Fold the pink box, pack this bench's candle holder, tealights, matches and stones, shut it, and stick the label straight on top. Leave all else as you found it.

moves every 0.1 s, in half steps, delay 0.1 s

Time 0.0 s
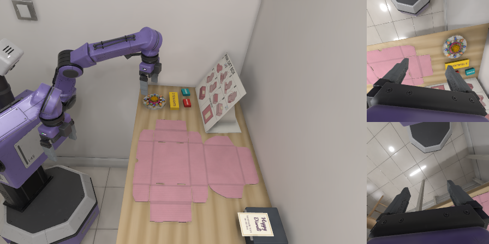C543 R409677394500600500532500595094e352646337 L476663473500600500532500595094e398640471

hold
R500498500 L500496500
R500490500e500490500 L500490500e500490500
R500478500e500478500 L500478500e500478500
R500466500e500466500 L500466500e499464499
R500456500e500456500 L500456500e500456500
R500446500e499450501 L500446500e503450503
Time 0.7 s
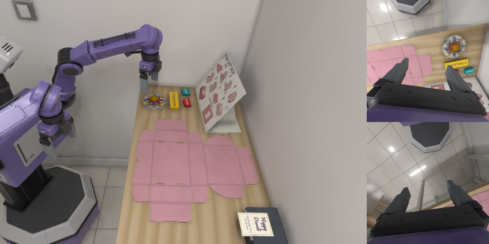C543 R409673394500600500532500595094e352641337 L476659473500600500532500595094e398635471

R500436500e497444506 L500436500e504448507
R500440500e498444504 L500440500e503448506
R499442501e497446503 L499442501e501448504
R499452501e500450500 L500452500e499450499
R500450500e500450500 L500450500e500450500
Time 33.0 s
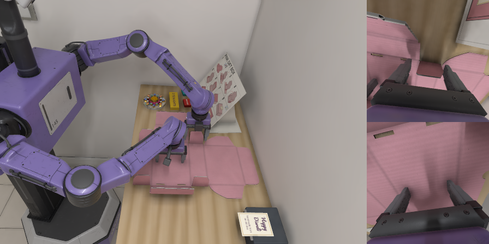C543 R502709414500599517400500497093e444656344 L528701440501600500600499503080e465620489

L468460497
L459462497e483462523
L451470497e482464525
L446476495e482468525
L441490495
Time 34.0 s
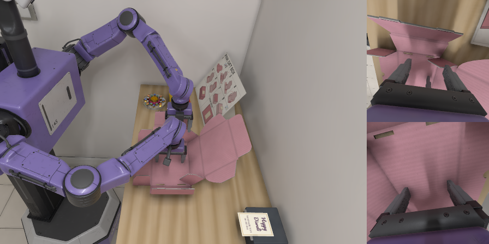C543 R502709414499599517400500496093e444656344 L506690439503600500600498503080e455603498

L415450508499500501500e453450541
L391466508499500499500e447450546
L373500500499500501500
L376526495501500504500
L410558491501500507500
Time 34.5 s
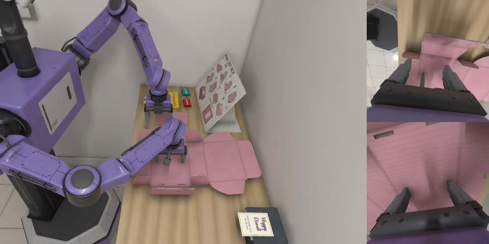C543 R502709414499599517400500496093e444656344 L483684440503600499600497503080e445593506

L451582494
L485596498501500504500e535530473
L500592500
L510558499
L518518499
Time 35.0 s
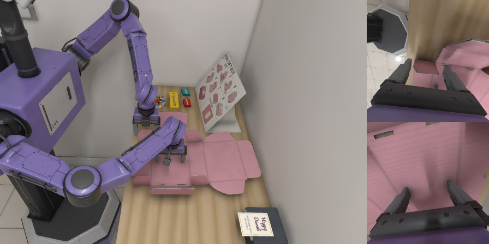C543 R502709414499599517400500496093e444656344 L477702439500600500600499503080e450597500

L527480500
L534462501
L544456500
L551458499
L558464498
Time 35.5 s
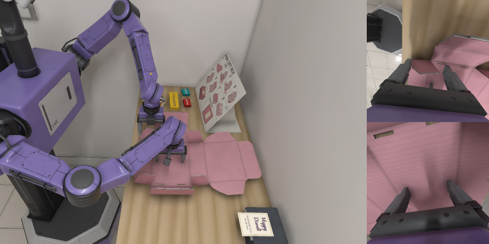C543 R502709414500599517400500497093e444656344 L483695439500600500600500503081e450597502

L564472498
L567482498
L568492500
L568502500e523526490
L567510498
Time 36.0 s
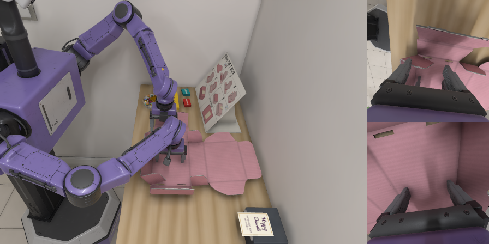C543 R502709414500599517400500497093e444656344 L496691439500600500600500503080e453600500

L564518498
L559524500
L541520500
hold
L508506500
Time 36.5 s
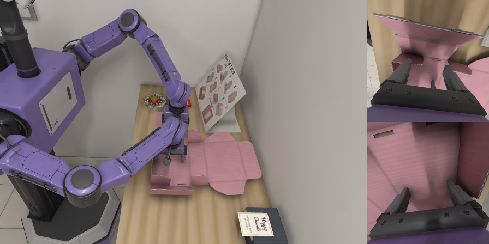C543 R502709414500599517400500497093e444656344 L506694439500600500600500503080e457606497

hold
hold
R500482497
R502446496
R503410494e502452490
R502396493e502450496
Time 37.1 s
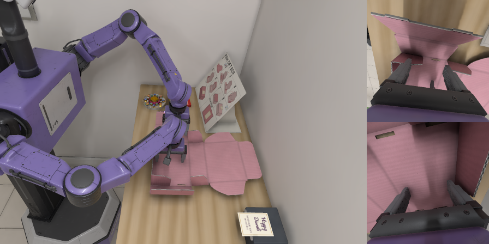C543 R503704413499598517400500497093e444651343 L506695439499600500600501503080e457606498

R492400494500498500500e499452493 Le501500501
R476412495e495452483 Le501500501
R446444495e485470463
R422474495e478486450
R424520497
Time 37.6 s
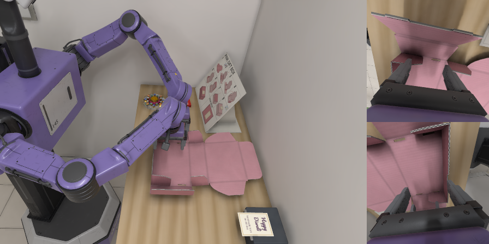C543 R497685412500598517400501496093e443643338 L506695439500600500600500503080e457606498

R443556498
R477584499
R506592500e497550500
R533586500e505552517
R545574502e509548527
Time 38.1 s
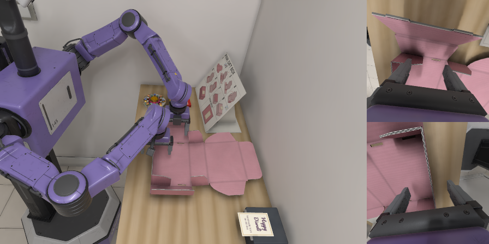C543 R489699412499598517400500496093e441651335 L506694439500600500600500503080e457606498

R540562502
R521554502 L500500500
R508536500 L501474499
L508446500499500499500
R501516499 L542442502497500500500
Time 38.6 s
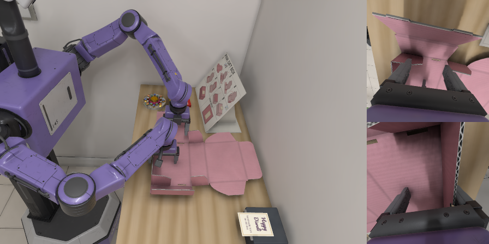C543 R495709412500598517400501496093e442656338 L506692439500600500600500503080e456604498

L580458505
R501514499 L607486504
L612500503503498500500
L579508503
L542506502
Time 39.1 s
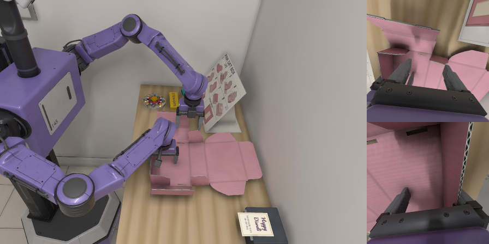C543 R495709412502598517400502496093e441656337 L524685440500600500600500504080e461612490

hold
hold
hold
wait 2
L504504499
hold
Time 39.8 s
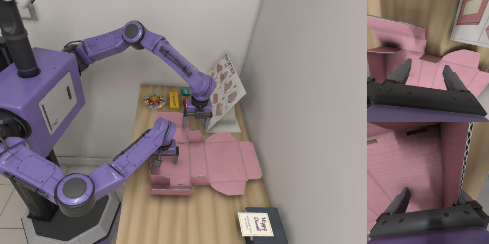C543 R495709412502598517400502496093e441656338 L527686440500600500600500504080e462613489

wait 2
L504522499500500500510
L506540500
L506556500e513528502
L507558499
L507558499500502500500
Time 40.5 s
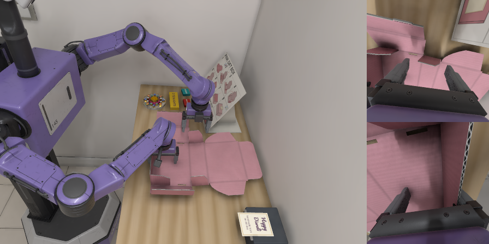C543 R495709412502598517400502496093e441656337 L527692440500600500600500504090e464617489

L504554499
L496534498
L485510498
L475484499
L469470499
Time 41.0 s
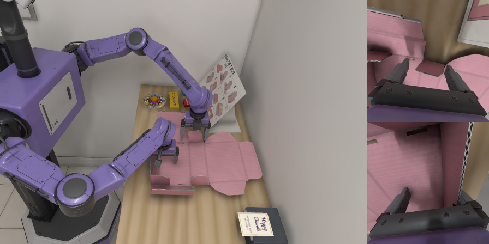C543 R495709412502598517400502496093e441656337 L526699440501600500600499503090e464617490

L462468497
L456472497
L452482495
L449488495
L446498498
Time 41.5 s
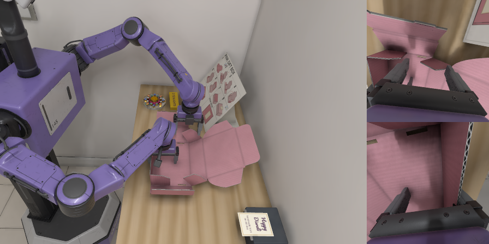C543 R495709412502598517400502496093e441656337 L517692439502600500600498503091e459608494

L446504498
L446512498e488484519
L451518497
L465516497
hold
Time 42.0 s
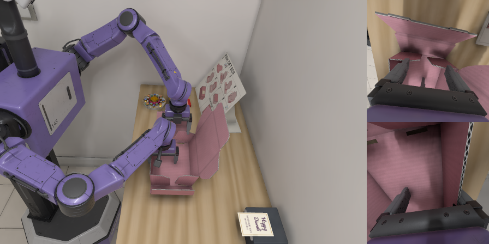C543 R495709412502598517400502496093e441656337 L505693438502600500600498503090e456604498

hold
hold
L502510496500500503460
R501508499 L502514493500500503460
R500480500 L503514494500500503475
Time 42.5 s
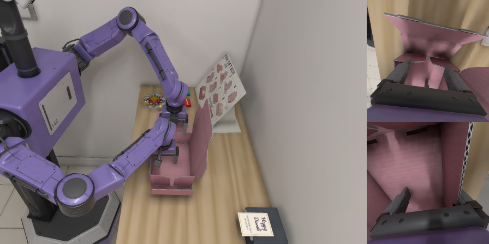C543 R495709412502598517400502496093e441656337 L503694438501600500600499503055e456604497

R500446500e506474503 L503512497
R501412501501502504500e504456499
R499400501500504503500e504448499
R500394497501514501500e503440497
R505392487501526501500e495436488
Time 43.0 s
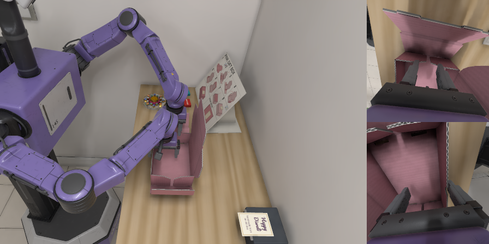C543 R495695412500598518400500498093e442647337 L504694437501600500600499503045e456605497

R510390461503546500500e483434470
R516400431503562500500e471438454
R522420400504574502500e459448440
R527442382506578503500e452458436
R531466371506578503500e450474437 L503510500
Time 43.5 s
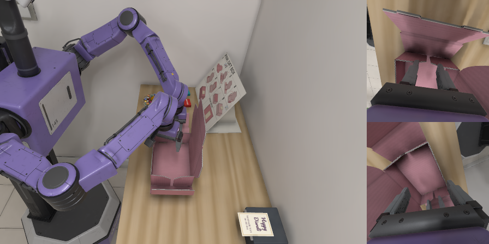C543 R498673399508598519408500538093e436634327 L504694437501600500600499503045e456604497

R532484370503578503500e454486444
R534502368500578503500e459496453
R535514370499578501500
R535526373499578501500
R533536377497578500500
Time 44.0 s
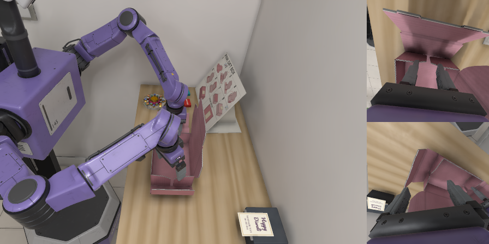C543 R505671370516598513446498584093e426632317 L504694437501600500600499503045e456604497

R535548381496578498500e481508479
R531552392496574498500e484516482
R523542427496552498500
R511520465
hold
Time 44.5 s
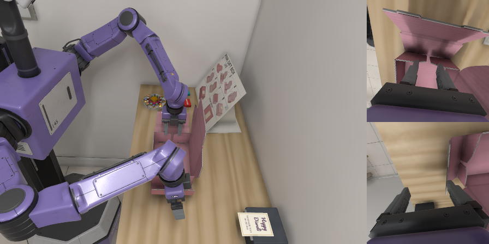C543 R511680347521598501496499600093e423634313 L504694437501600500600499503045e456604497

hold
hold
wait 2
R504502502
hold
hold
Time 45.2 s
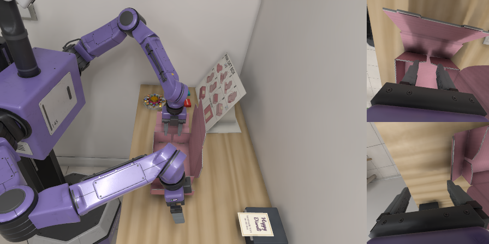C543 R511680347521598500497500600093e423634313 L504694437501600500600499503045e456604497

hold
R502534509501500499460
R502560523502500496460
R502556550500500489466
R501520575499500479500e497510497
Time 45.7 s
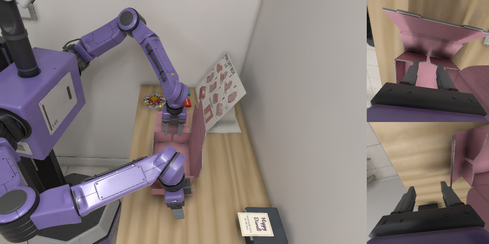C543 R511687349522597501497500600053e424636313 L504694437501600500600499503045e456604497

R501490592501500472500e499504499
R499478596501500466500
R500472595501500463500
R497472598501498463500e504494504
R499478593501498463500e511502509
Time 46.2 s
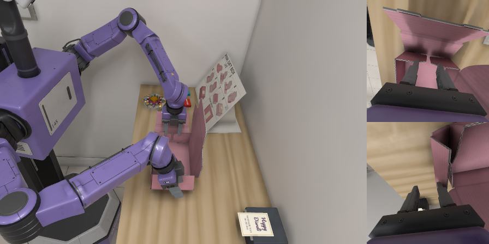C543 R511684369545589501497500600045e424636313 L504694437501600500600499503045e456604497

R499488585501500466500
R500512568502500476500
R501534548501500486500
R502552528
R501556516
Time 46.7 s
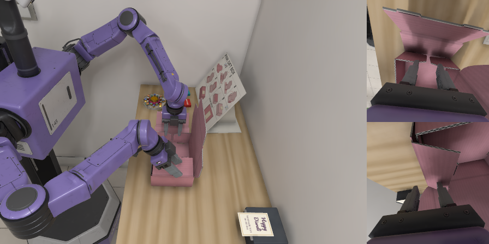C543 R510685385562579501498500600045e428638317 L504694437501600500600499503045e456604497

R500554511e507524505
R500548511e507528505
R501548510e506528503
R501546504e507522505
R502544493496500501500e504514504
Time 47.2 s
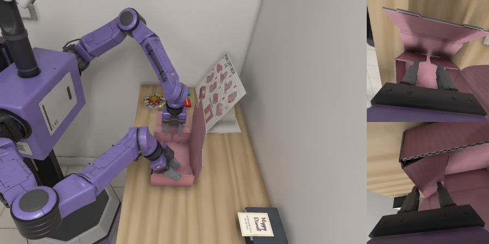C543 R510695388562578502497500600045e429643318 L504694437501600500600499503045e456604497

R504540483490500501500
R504530472487500501500
R504522469486500499500
R502512476
hold
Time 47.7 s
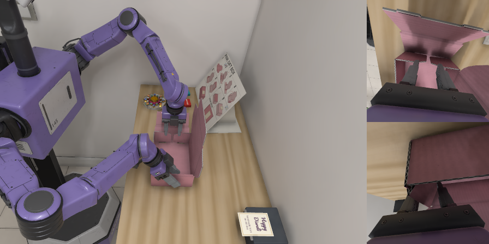C543 R510702384562578496497507600046e429644318 L504694437501600500600499503045e456604497

hold
hold
hold
hold
hold
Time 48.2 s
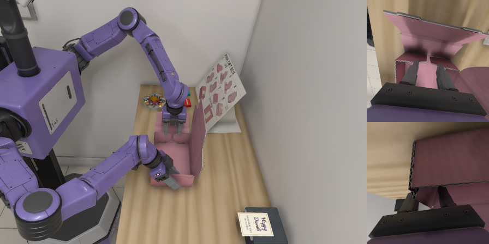C543 R510702383562578496497508600046e429644318 L504694437501600500600499503045e456604497

R503508497499500501476
R501510499499502501500
R501518501
R500526508
R501532510
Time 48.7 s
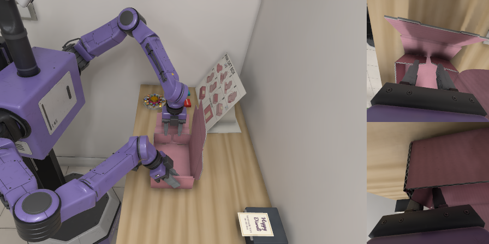C543 R510702383562578496497507600025e429644318 L504694437501600500600499503045e457604497

R501534510 Le501510504
R504528507 L503512503e509526519
R503522506 Le517542533
Le524554541
Le524560541
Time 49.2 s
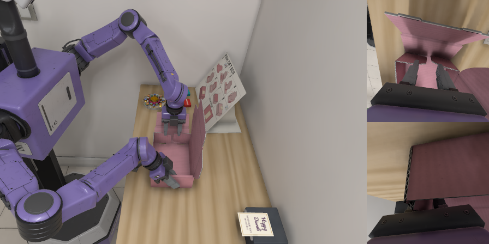C543 R510705383562578496497507600024e429645318 L503694437500600500600500503045e459609501

R503520506 L504504502500498500500e521556535
L504478502500494500500e509528524
L506450503499484499500e492492515
L504428510499464496500e477462513
L501426518499444493500e468448516
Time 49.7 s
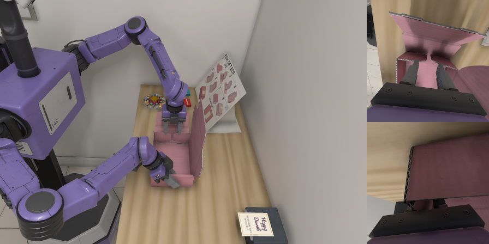C543 R510705384561579496497508600024e430645319 L503689438501600500600499509045e459613507

L501436534498432491500e462448524
L505446547498428491500e459452532
L507458561496428493500e459462541
L509468568496430493500e459468544
L511480574495430491500e458476546
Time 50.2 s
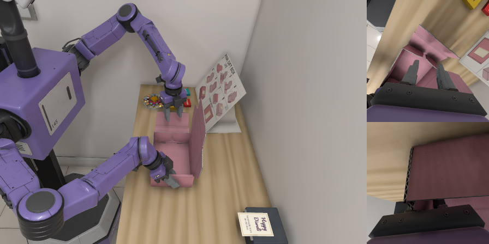C543 R510705384561579496497508600024e430645319 L503675447508600500582493557045e450603514

L514492577493430490500e458482546
L515500578492430491500e461488547
R503518503499500499500 L518508579492430491500e464492544
L517516577489430491500
L518526573489430491500
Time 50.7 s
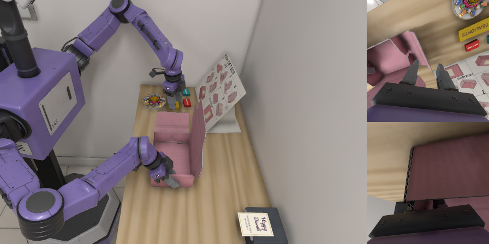C543 R510705384561579495497508600024e430645319 L506674464516599500540493592045e442600525

L516540562489434491500
L515556546490444493500e492508518
L510572520493464495500e510514505
L506574495496484496500e523514490
L505546458500496489500e523496468
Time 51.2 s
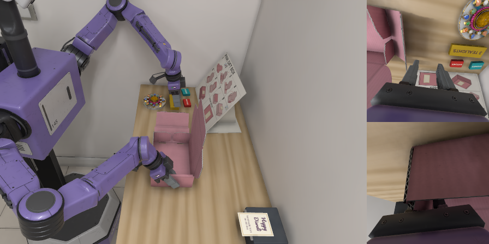C543 R510705384561579495497508600024e430645319 L508684474521598500498500600045e441602528

L504512425501500477500
L504486407500502470500
L503476402500500467500
L504472404500500465500e496454419
L505472403500502462500e492456412
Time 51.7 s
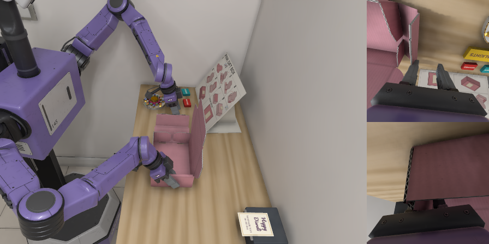C543 R510705384561579495497508600024e430645319 L508685458539592502497500600045e442593513

L507480407500502462500e491462410
L505490417499502466500e492470406
L504514434500502476500e503486418
L503538453499502487500e515504434
L503554473
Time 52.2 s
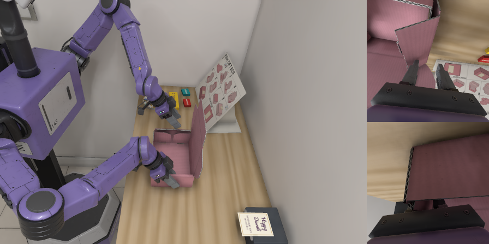C543 R510705384561579495497508600024e430645319 L509683439561579502497500600045e442588494

L503556486499500499500e516514455
L503552489e514514460
L503550489
L505548490
L503548497501500501500
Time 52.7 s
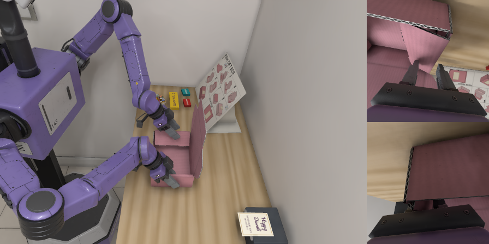C543 R510705384561579495497508600024e430645319 L509694435562578501497500600045e446592485

L502542509507500502500
L503538519513500502500
L503528527514500501500
L503522530513500502500
L503514524
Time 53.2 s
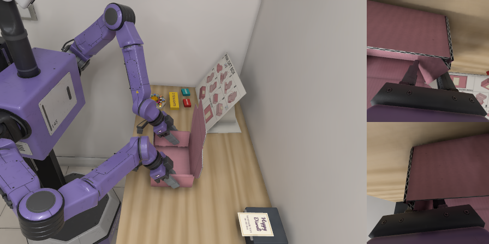C543 R510705384561579495497508600024e430645319 L509701438562578506498494600046e448594481

hold
hold
hold
hold
hold
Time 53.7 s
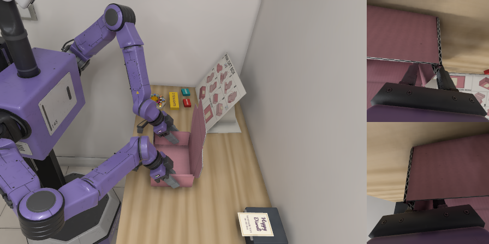C543 R510705384561579495497508600023e430645319 L509702440562578507498492600046e448594481

hold
hold
hold
hold
hold
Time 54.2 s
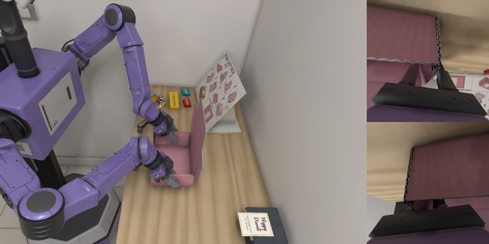C543 R510705384561579495497508600023e430645319 L509702440562578508498492600046e448594481

R503504489500500497506 L504510510503498500484
R505496479 L504514513
R507494475 L504514516
R506496480499498496500
R505498487 L500508508
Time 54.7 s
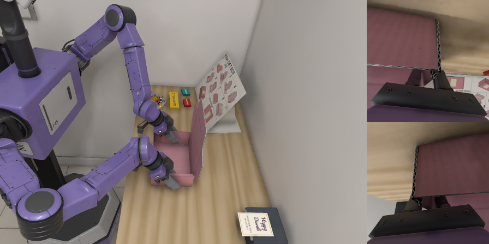C543 R510705382561579496497508600031e429645318 L509704441562578508497492600031e448595481

R503502489 L501510507
R503510489 L501516507
R502516490 L501522507
R503522492 L501524507e514514498
R503528492 L501528507
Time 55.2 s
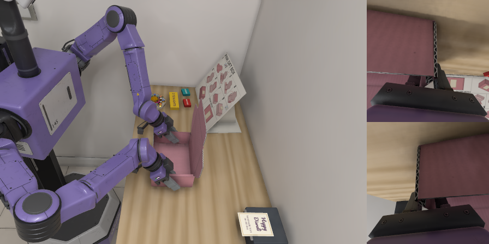C543 R510705382562578496497508600030e429645317 L509705441562578508497492600031e450596480

R503530492 L501530507
R503532492 L503530506501500499500
R503532492 L503528506
L504528504
hold
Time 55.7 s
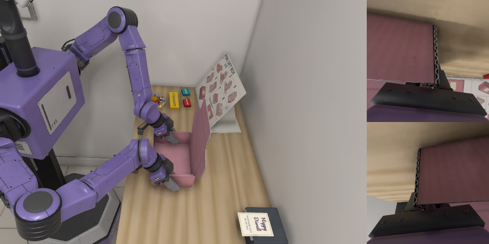C543 R510706382560580495497508600030e429645318 L508706441560580508497493600030e451597481

hold
hold
R506528492497498494510 L505526506503502492510
L505528506
hold
